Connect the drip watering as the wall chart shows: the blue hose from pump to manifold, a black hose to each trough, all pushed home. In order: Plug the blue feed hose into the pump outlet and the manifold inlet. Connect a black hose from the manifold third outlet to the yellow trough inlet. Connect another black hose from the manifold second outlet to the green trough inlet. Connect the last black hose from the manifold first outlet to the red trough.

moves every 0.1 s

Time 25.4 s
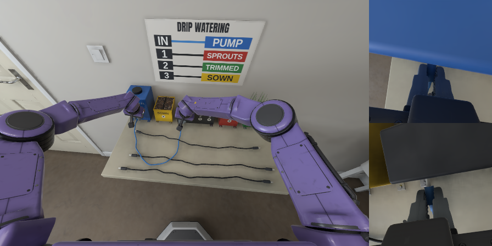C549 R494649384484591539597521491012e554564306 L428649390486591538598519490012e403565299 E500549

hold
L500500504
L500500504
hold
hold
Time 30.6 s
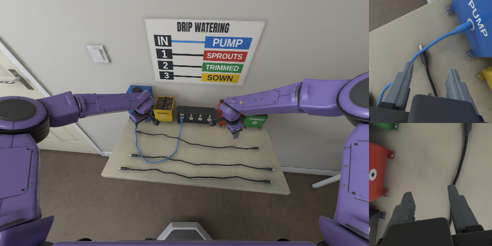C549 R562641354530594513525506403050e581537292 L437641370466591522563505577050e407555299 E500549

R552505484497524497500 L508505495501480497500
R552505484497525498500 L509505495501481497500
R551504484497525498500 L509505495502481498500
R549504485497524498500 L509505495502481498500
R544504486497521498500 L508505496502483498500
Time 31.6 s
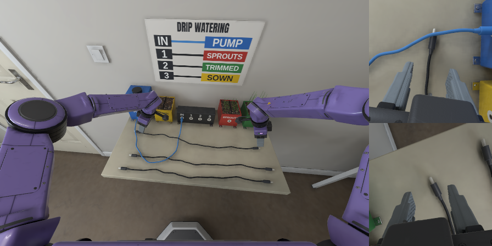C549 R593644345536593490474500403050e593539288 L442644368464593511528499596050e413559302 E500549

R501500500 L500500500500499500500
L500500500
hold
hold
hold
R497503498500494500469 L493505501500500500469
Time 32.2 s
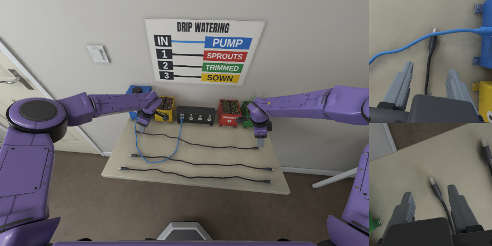C549 R593644345536593490474500403050e593540288 L442644368464593510527500596050e414559302 E500549

R494507497500488500500 L486510503
R491512495500481500500 L480517505499500500500
R490515494501479500500 L481520505
R494521495501482500500e499502502 L487523504
R500526497500487500500 L493524502
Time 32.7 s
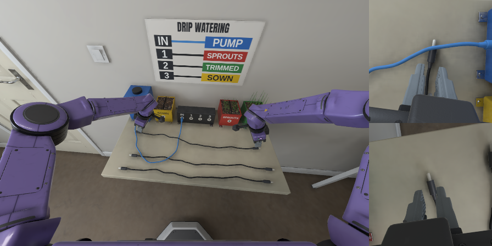C549 R591649343537593499496500400019e593539288 L436650369464593509527501596019e412563303 E500549

R505527499500493500500 L498522501
R506524499 L500519500
R505518500 L500515500
R502512500 L498511500
R501507500 L490506502
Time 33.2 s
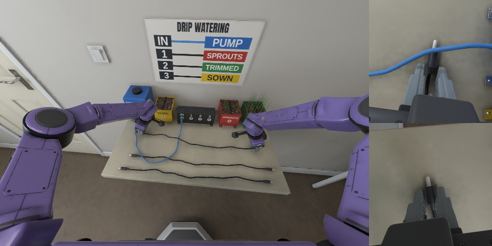C549 R592658343537593501502500400019e593544291 L435658370464593510527501596019e413568303 E500549

R500504500 L483503504
R500502500 L484502504
L490502503
L496502501
L498502501500500500500
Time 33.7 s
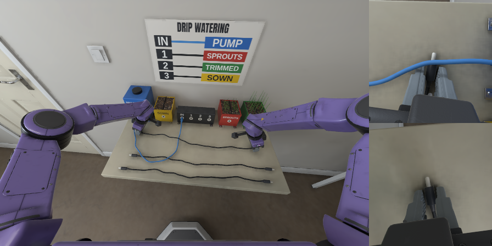C549 R592659343537593501503500400019e593545292 L431659371464593510527500596019e411568303 E500549

hold
R500502500500500500481 L498502500500500500481
hold
hold
R500502501 L500502501
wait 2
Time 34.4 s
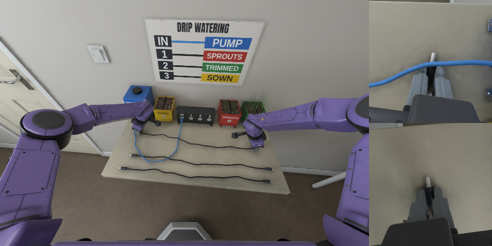C549 R592659343537593501503500400013e593545292 L431659371464593510527500596013e411569303 E500549

R499493504500497500500 L508499499
R497482507500493500500 L516495497500501500500
R493470511501487501500 L522482497500506500500
R489462513501482501500 L522469498500512500500
R485463513501479501500 L517465498500518499500
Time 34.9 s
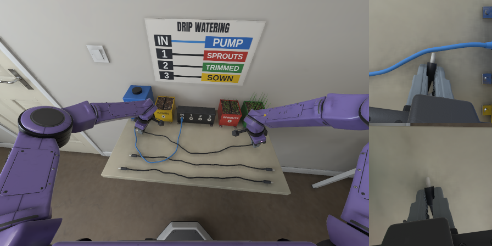C549 R590651345536593506515501401013e594540288 L436655370465593512532500595013e412565302 E500549

R482466513501477501500 L511468499500521499500
R479472512501477501500 L507475500500523499500e483485490
R477475513501476501500 L505479500500524500500
R476478513501476501500 L504482499500524500500
R476480513501476502500 L504484498500524500500
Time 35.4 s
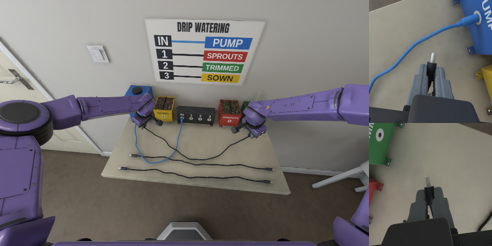C549 R582639351531593519547503412013e594534283 L440644370471593523561500579013e406558299 E500549

R473483512502476502500 L507486499500524499500
R470487513502476502500 L509489500500524499500
R467492514502477501500 L512492502500524499500
R464496516501477501500 L514495503500524499500
R460501517501476502500 L518497505501524499500
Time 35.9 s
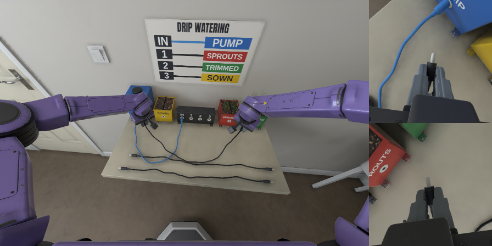C549 R569634357520593530574506433013e593533283 L444639370482593531585499553013e401556296 E500549

R456505518501476502500e487507514 L521500507501524499500
R453510518502476502500 L525503508501524499500
R450513519502476502500 L528506509500524499500
R447517519502476502500 L530509510500524499500
R447518519501476502500 L531510512500524499500
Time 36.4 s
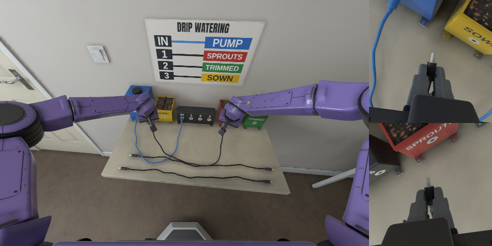C549 R550638365507593536592508462013e587538291 L454641373495593536598497521013e403558298 E500549

R450521520502477502500 L531514514501524499500
R457524521502479502500 L529517515501523499500
R471525521501484501500 L521520517501518500500
R485522521501489501500 L513520518501512500500
R496515517 L506514517
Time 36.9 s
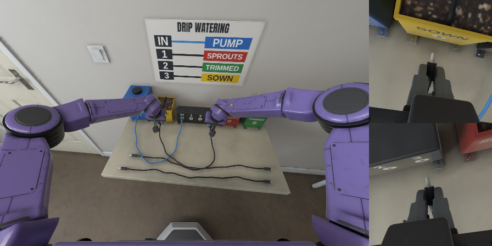C549 R534647373495593538599510488013e580549299 L465648380506593536600497492013e410564302 E500549

R500508513 L503507513
L501502508
R500500503 L500500503
hold
hold
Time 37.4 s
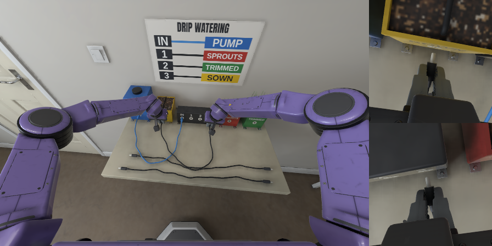C549 R534649377494592538599510490013e580552300 L465650383507593537599497490013e412567303 E500549

hold
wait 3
R500500503 L500500502
R500500505 L500500505499500499500
R501500508 L501500507
R501500509 L501500509
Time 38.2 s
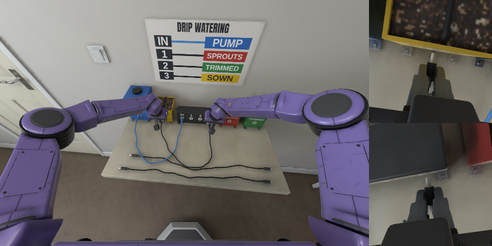C549 R534650378494592538599510490013e579553301 L465650385507593536599496490013e413568303 E500549

R501500509 L501500509
R501500507 L501500508
R501499506 L500500506
hold
hold
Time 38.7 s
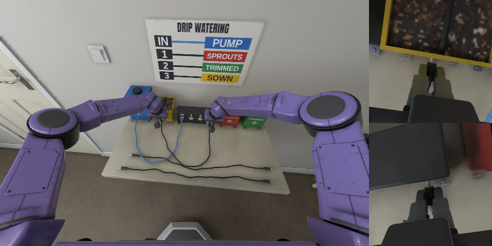C549 R534650381494593537599510490013e579555302 L466650387507593536599496490013e415569305 E500549

hold
R501499509502500500500 L500501508
R501500513 L501501512502500500500
R502500516 L501501514
R502500516503500500500 L501501515
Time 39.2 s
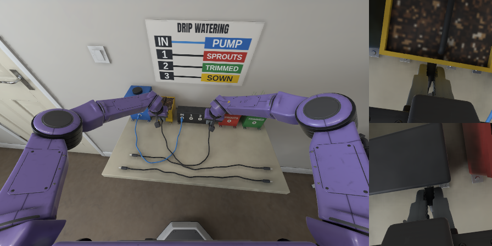C549 R535650383494593537599510490013e578556304 L466650389507593536599496490013e416570306 E500549

R502501518 L501502516503500500500
R502501519 L501502517
L501502514
hold
R501500510 L500501508502501500500
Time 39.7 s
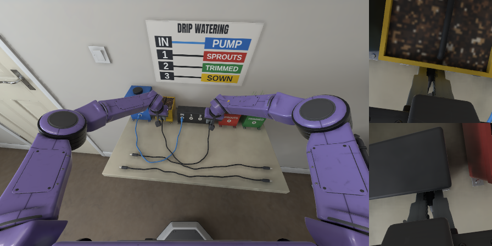C549 R535650385494593537599510490013e577558305 L466650391507593536599496490013e419571308 E500549

R501499506502500500500 L500500504501501500500
R500499502 L500500501
R500499499501500500500 L500499498
hold
L500499498500500500500
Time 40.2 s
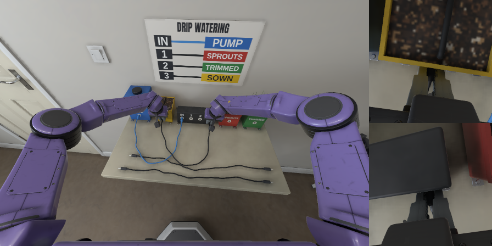C549 R534650382494592538599510490013e578556302 L466650388507593536599496490013e416569304 E500549

hold
hold
hold
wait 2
R500498499
hold
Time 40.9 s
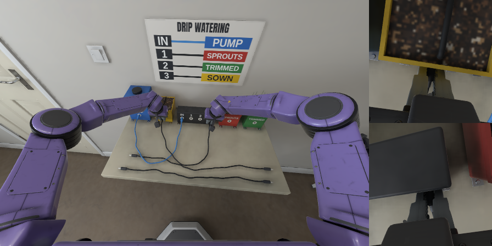C549 R534650382494592538599510491013e578556301 L466650388507593536599496490013e416569304 E500549

hold
R500498499500500500513 L500499498500500500513
hold
hold
hold
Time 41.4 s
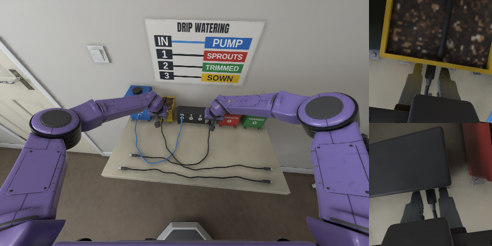C549 R535649383494592538599510491026e578556302 L466649388507593536599496490026e416569305 E500549

R501499499 L500499500
R500492496500502500500 L499492497500498500500
R501483492500505499500 L498483492500495500500
R506476484500511499500e501472490 L495476485500489500500
R514473477499516499500e503467486 L492474479500483500500
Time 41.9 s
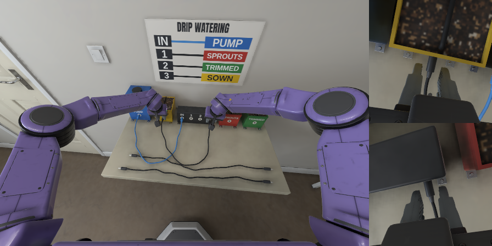C549 R536644379497592538598510483026e579551300 L465644385504593537600496497026e414565303 E500549

R522479472499520499500 L489480476500479500500
R528487470499523499500 L488487475499477501500
R532493469498524499500 L486493475499476501500
R533496469498525499500 L486496475499476501500
R534497468498525498500 L485497474499476501500
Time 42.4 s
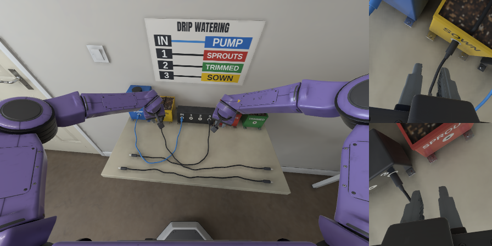C549 R547639367510593535588509452026e582539293 L460639375492593536595497530026e409557300 E500549

R533498467498525498500 L485498473499476501500
R533499466498524498500 L485500472499476500500
R533500465498524499500 L486501472500476500500
R534502464498525499500 L486502471500476501500
R534503463498525499524 L486502470499476501500
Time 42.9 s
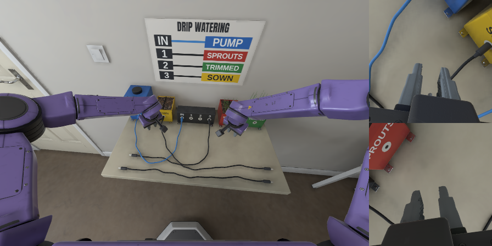C549 R561638353523593528566506425026e586533287 L454639364480593530579498561026e407553298 E500549

R533504462498525498500 L485503469499476501500
R533505462498524498500 L485504469499476501524e490499495
R532505461498524498500 L485505468499476501500e491500496
R532505461498524498500 L486505468499476501500
R532505461498524499500 L486506467499476501500
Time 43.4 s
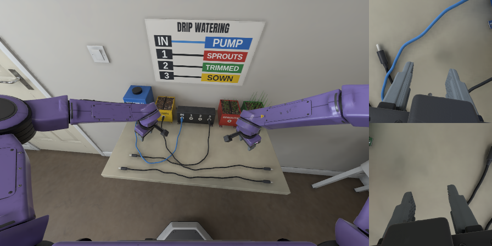C549 R574641337532593516537503407050e591529282 L447641350470593521554499584050e403552296 E500549

R532506461498524499500 L486505467499476500500
R532506461498524499500e511495486 L486505467499476500500
R531506461498524498500e510496486 L486505468500477501500
R528505464499522498500e510496487 L487505470500479501500
R524504469499520498500 L489505474500481501500
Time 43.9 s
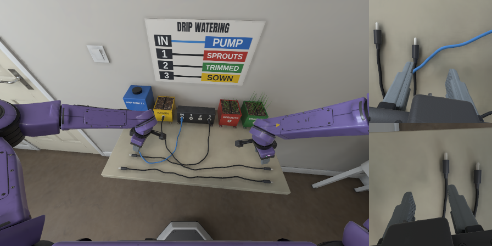C549 R587643321537593502504501400050e596527275 L442643337464593510524499597050e399552293 E500549

R519503476499515499500 L492503480499485500500
R514502483499511499500 L495503485499489500500
R508501490
hold
R501500498 L499500499
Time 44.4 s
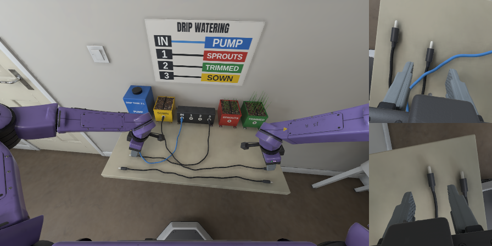C549 R592644315537593497491500400050e599527273 L440644333463593504512500599050e397553292 E500549

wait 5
R500501501
hold
hold
hold
hold
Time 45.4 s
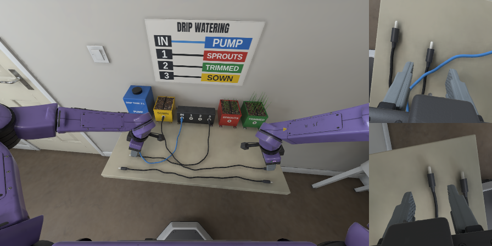C549 R592644315538593497491500400050e599527273 L440644333463593504512500599050e397553292 E500549

R503506499500500500469 L493506500500500500469
R505513499 L486512500
R508520499 L480518501500499501500
R508523499 L479521501
R508523499500501501500 L482523501
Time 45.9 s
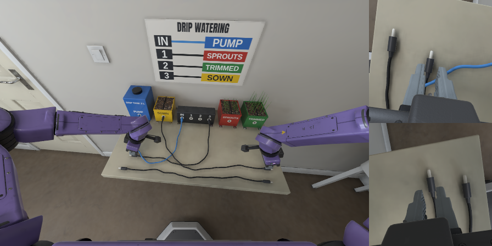C549 R594650315538593496491500400019e600530276 L434649333463593504511500599019e394555291 E500549

R508522499 L486523501
R507519499 L491521501
R505516499 L496519500
R503513500 L498515500
R501510499 L501511500
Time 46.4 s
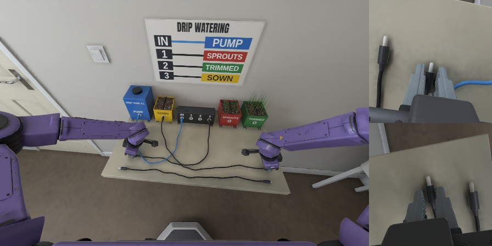C549 R596657315537593496490500400019e601535279 L431658333462593504511500599019e394559292 E500549

R500507500 L507506499
R500505500 L512503498
L512502498
hold
L505503500
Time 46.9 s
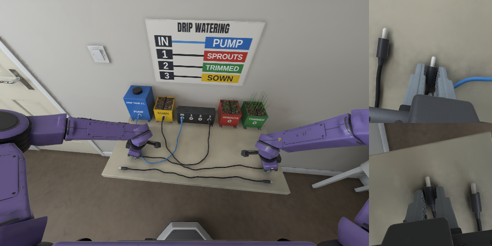C549 R597659315537593496490500400018e601537281 L434659333462592504511500599019e396560295 E500549

R500502500500500500481 L503503500500500499481
hold
R501502500 L502503501
hold
hold
hold
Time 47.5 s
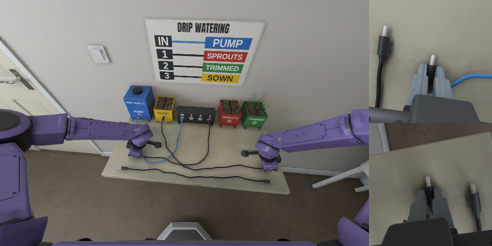C549 R597659315537593497490500400012e601537281 L434659333462592504511500599012e397560295 E500549

R502494504499497500500 L502496492500502499500
R503486509499493499500 L502489483500505499500
R503478513498490499500 L503482476501507499500
R502475513498489498500 L504478475501508499500
R502476514498488498500 L506478479501509499500
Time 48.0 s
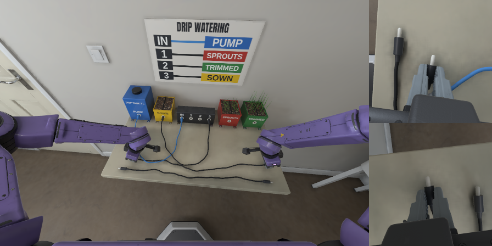C549 R597653318538592498500498400012e600533278 L435654326464593508518499598012e392557290 E500549

R502479517499488498500 L509477485501510499500
R503482519498487499500 L514477491501511499500
R503483521498486499500 L518475496501512498500
R502483522498484499500 L525472499501514498500
R502483524498483498500 L533469502501516498500e509487501
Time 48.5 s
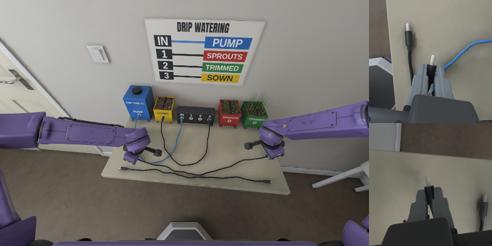C549 R598646326540592504519495402012e598530276 L441644322468594515533496594012e391550287 E500549

R502483526498482498500 L542467505502517498500
R502485528498482498500 L549467508502519498500
R502487529498481498500 L554470511502519497500
R502490527498481498500 L556474512502520497500
R501493525498481498500 L556482514502520497500
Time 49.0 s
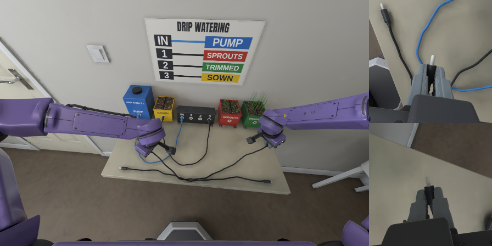C549 R599639337540591511544492411012e597529276 L461631326476594525557493582013e401544291 E500549

R501495524498481498500 L554489515502520497500
R500498522497480498500 L554496520502519496500
R500500520497480498500e497502506 L555500525503519496500
R499502518498480498500 L557504531503519496500
R499503517498480498500 L557506535503520497500
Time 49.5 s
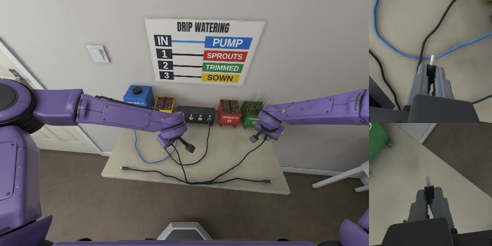C549 R599638346539590519567487427012e596530278 L484629334488594533577488563013e415545298 E500549

R499504517498480498500 L556508539503520497500
R499504517498480498500 L553508542503520497500
R499505517498481498500 L547510542503520496500
R499505518498481498500 L541511542503520496500
R500507519497481497500 L535515541503521496500
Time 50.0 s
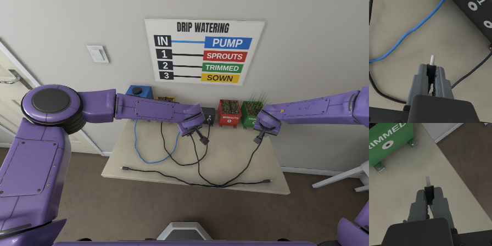C549 R599641353535590527584482449012e596533280 L505633351502593537591483538013e430553304 E500549

R500509520497480497500 L530519541503522496500
R501511521497479498500 L527525541504523496500
R501513522498479498500 L524529541504523496500
R502514522498481498500 L521530539504522497500
R502514521498483498500 L517528537503520497500
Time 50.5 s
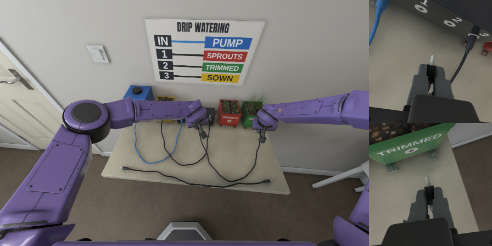C549 R599645362529590532595478476012e598539284 L517642367518591537597478507013e438566307 E500549

R502512520499487499500 L511523532503515497500
R501509518499490499500 L506517527502510498500
R501506516 L503511520502506499500
R501503513500496500500 L501506515
R501502508 L500504509501502500500
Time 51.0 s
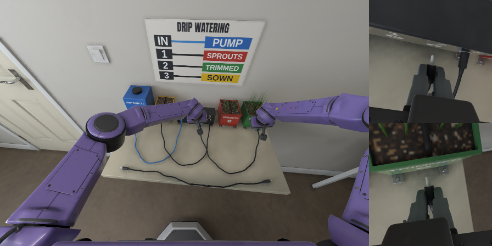C549 R600649369526590534597476490012e598545288 L521649378526590536597475491013e444576307 E500549

hold
hold
hold
hold
R499499503 L499499502
R498500505 L499499505499500499500
